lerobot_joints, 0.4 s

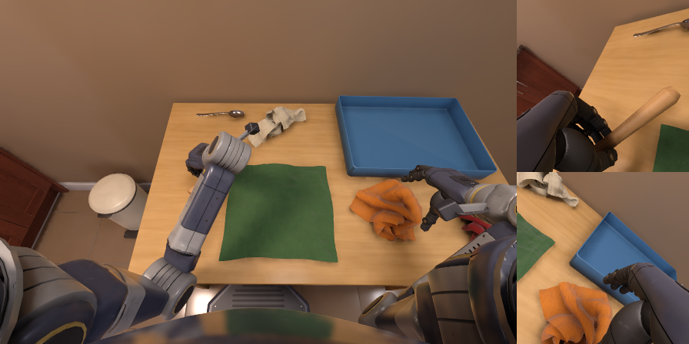R joints 97 11 -43 132 39 -110 -29, 304 -361 1036, 0 0 -100, 100 0 0, 96, tips 15 -12 123, 21 106 124, 4 106 125, -13 107 122, -28 104 102. L joints -28 14 -2 102 -37 -105 66, 441 133 947, 0 0 -100, -65 -76 0, 12, tips 16 -31 124, 20 -59 125, 4 -59 125, -12 -58 122, -28 -56 109. Torso joints 678. Base. Head 0 60. Camera 99 -1 1522, 50 0 -87, 0 -100 0
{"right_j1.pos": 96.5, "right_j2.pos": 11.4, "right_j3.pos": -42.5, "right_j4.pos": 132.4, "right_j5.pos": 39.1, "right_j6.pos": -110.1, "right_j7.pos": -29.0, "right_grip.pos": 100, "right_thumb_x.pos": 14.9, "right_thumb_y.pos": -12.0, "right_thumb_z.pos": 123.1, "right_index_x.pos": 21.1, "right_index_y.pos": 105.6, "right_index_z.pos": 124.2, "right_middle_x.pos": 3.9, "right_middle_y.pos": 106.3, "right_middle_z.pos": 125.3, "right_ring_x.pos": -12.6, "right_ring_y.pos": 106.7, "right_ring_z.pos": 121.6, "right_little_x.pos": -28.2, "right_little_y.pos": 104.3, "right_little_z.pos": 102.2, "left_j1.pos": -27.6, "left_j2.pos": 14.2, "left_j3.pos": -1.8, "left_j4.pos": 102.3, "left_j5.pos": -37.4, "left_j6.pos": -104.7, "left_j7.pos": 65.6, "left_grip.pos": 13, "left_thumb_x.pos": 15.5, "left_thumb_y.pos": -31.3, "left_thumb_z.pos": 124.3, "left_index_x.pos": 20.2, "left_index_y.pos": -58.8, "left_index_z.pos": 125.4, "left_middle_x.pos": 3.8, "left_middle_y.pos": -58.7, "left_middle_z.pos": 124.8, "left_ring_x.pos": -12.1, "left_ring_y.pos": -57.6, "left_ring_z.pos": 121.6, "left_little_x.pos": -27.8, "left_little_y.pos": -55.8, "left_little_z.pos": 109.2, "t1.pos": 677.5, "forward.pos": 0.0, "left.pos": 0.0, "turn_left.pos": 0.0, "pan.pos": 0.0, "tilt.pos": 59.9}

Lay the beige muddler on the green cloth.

{"right_j1.pos": 96.5, "right_j2.pos": 11.4, "right_j3.pos": -42.5, "right_j4.pos": 132.4, "right_j5.pos": 39.1, "right_j6.pos": -110.1, "right_j7.pos": -29.0, "right_grip.pos": 100, "right_thumb_x.pos": 14.9, "right_thumb_y.pos": -12.0, "right_thumb_z.pos": 123.1, "right_index_x.pos": 21.1, "right_index_y.pos": 105.6, "right_index_z.pos": 124.3, "right_middle_x.pos": 3.9, "right_middle_y.pos": 106.3, "right_middle_z.pos": 125.3, "right_ring_x.pos": -12.6, "right_ring_y.pos": 106.7, "right_ring_z.pos": 121.6, "right_little_x.pos": -28.2, "right_little_y.pos": 104.3, "right_little_z.pos": 102.2, "left_j1.pos": -32.7, "left_j2.pos": 9.0, "left_j3.pos": -6.8, "left_j4.pos": 108.5, "left_j5.pos": -35.2, "left_j6.pos": -103.5, "left_j7.pos": 61.8, "left_grip.pos": 0, "left_thumb_x.pos": 15.0, "left_thumb_y.pos": -50.7, "left_thumb_z.pos": 117.9, "left_index_x.pos": 20.3, "left_index_y.pos": -47.2, "left_index_z.pos": 121.6, "left_middle_x.pos": 4.2, "left_middle_y.pos": -54.6, "left_middle_z.pos": 123.4, "left_ring_x.pos": -12.5, "left_ring_y.pos": -55.3, "left_ring_z.pos": 120.8, "left_little_x.pos": -27.7, "left_little_y.pos": -56.6, "left_little_z.pos": 109.2, "t1.pos": 677.5, "forward.pos": -0.3, "left.pos": 0.1, "turn_left.pos": 0.0, "pan.pos": 0.0, "tilt.pos": 59.9}
